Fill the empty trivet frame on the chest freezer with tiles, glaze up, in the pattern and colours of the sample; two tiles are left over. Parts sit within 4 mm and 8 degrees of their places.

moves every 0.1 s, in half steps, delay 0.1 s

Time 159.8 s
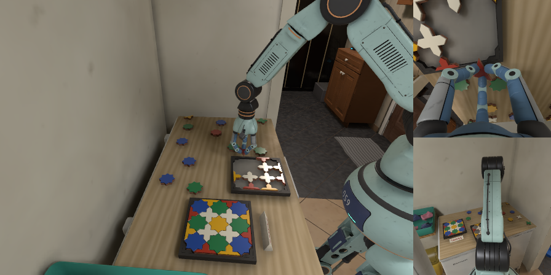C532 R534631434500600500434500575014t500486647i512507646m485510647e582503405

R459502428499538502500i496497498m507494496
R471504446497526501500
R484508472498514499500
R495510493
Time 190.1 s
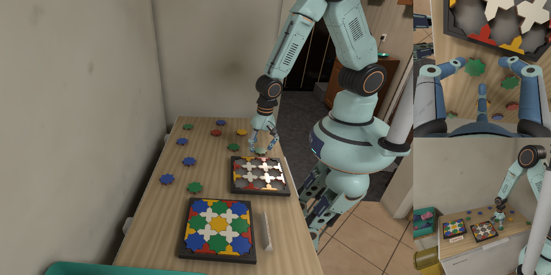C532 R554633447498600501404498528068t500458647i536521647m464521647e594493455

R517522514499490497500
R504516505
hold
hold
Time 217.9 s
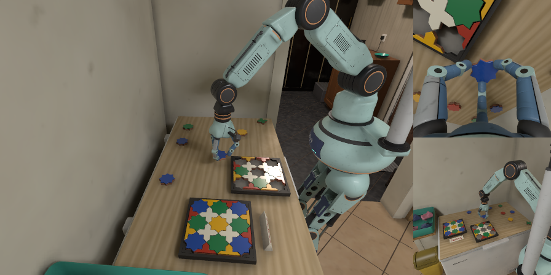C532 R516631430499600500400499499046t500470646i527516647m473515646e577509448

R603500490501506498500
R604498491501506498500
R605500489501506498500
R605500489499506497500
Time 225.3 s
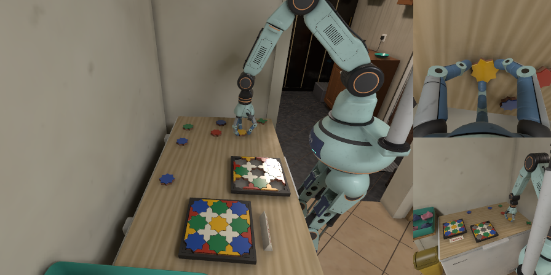C532 R543641491500600500407500536047t500469647i528517647m473515647e583502480

hold
Rm506497498
hold
R500498500
R500484500
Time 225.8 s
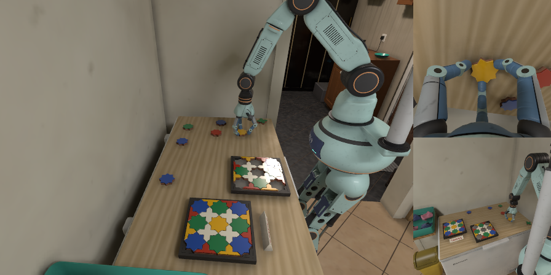C532 R543641491500600500407501536046t500469646i528516646m474515646e583502480

R500468496
R502458469500496500500
R503456439500492500500
R504470417500490500500
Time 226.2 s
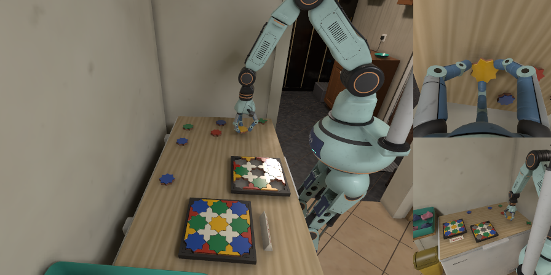C532 R543634486500600500406500534046t500469646i528516646m474515646e587499477

R507488405500490500500
R507498400500490500500
R507498400498490499500
R507500400497490501500
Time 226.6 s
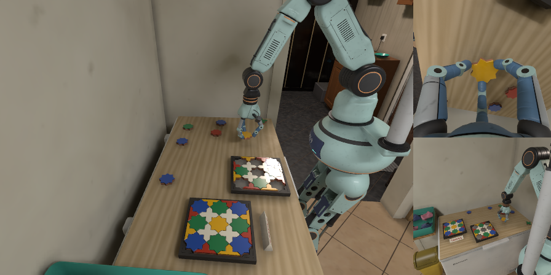C532 R544631466500600501404500527046t500469646i528516646m474515646e590495467

R505500399497490501500
R506500402498490499500
R507500400498490499500
R506500402499492502500
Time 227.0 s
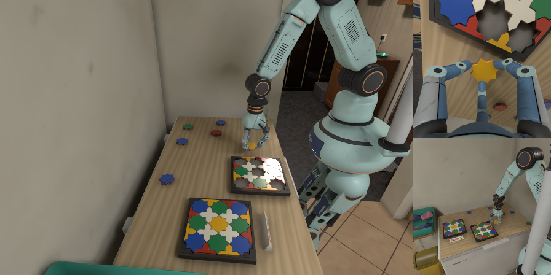C532 R545631444500600500402500519046t500469646i528516646m474515646e590495456

R507500400499490502500
R507502400498490499500
R506502406498492499500
R504502421498494499500
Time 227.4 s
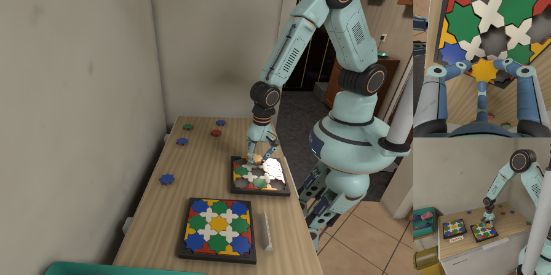C532 R547631422500600500401500513046t500469646i528516646m474515646e591497444

R504504440498494499500
R502508469
R499508490
R500506500
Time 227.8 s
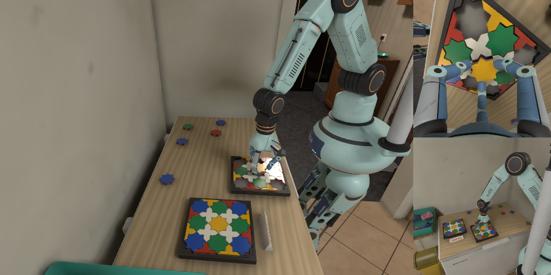C532 R547633411500600500400500509046t500469646i528516646m474515646e591499437

hold
hold
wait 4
R499502502
R499504502500496500500
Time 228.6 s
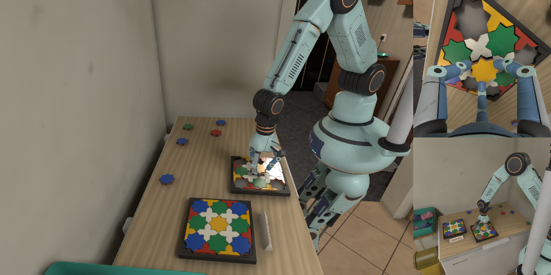C532 R547633411500600500400500509046t500469646i528516646m474515646e590500437

R497506501
R497506501
R500506500
R502504501i495496498m505497499
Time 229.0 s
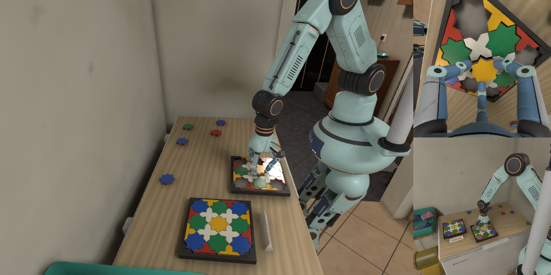C532 R547634412500600500400500508046t500469646i528516646m474515646e589501437

R500504500
R500502500
hold
hold
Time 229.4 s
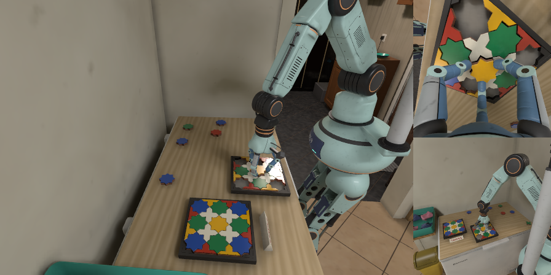C532 R547635412500600500400500508046t500469646i528516646m474515647e589501437

Rt500503499i496498499m504498499
Rt500501500i499499500m501499500
Rt500499500i501500500m499501500
Rt500497500i503501500m497502500
Rt500496500i503502500m496502500
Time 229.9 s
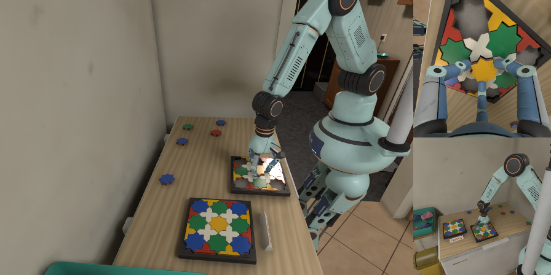C532 R547635412500600500400500508048t500468646i529516646m473515647e589501437

hold
Ri500501500
Rm498501500
Rm498501500
Rm498501500
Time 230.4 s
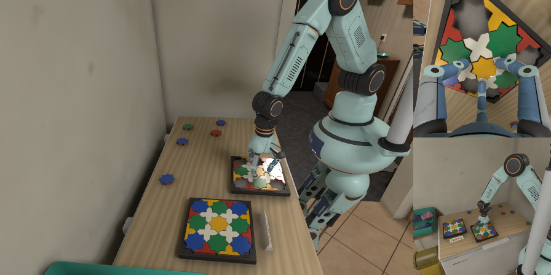C532 R547635412500600500400500508055t500464646i531518646m470517647e589501437

hold
hold
R500492500t500494500i505503500m492505500
R496484502m491506500
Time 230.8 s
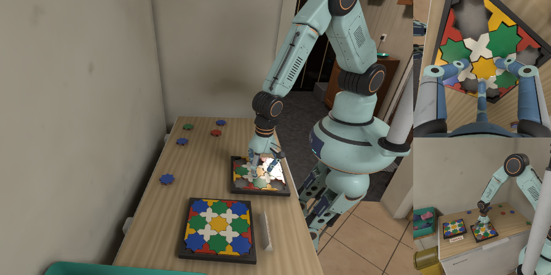C532 R547635412500600500400500508056t500464646i531518646m469518646e589501437

R478486518500504500500t500495500m495503500
R454494536500508500500i503501500
R433498552500510500500m501499500
R417500563502512501500t500499500
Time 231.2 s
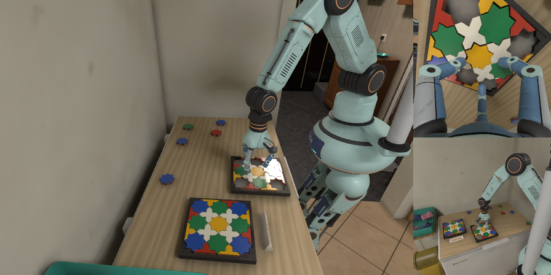C532 R540633417501600499401501512069t500458646i536521646m462522646e588501440

R412500569502512501500
R412500569501510503500
R413500567499510502500
R415500567500512500500
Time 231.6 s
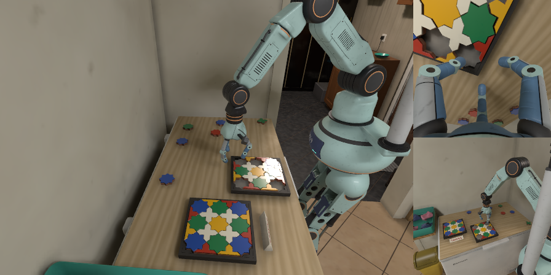C532 R521632432500600500402500520069t500458646i537521646m463521647e580506447

R413502567502512501500
R412502569502510501500
R413500567502510501500
R413500567501512503500
